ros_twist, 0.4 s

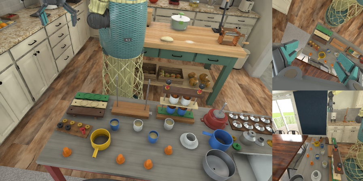R 564 -369 1405, 0 0 -100, 7 100 0, 112. Camera 1343 -193 1674, -73 19 -66, 19 98 7

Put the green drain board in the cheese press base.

twist: {linear: {x: -0.003, y: -0.005, z: -0.014}, angular: {x: -0.01, y: 0.03, z: 0.01}}
gripper: {position: 0.112}
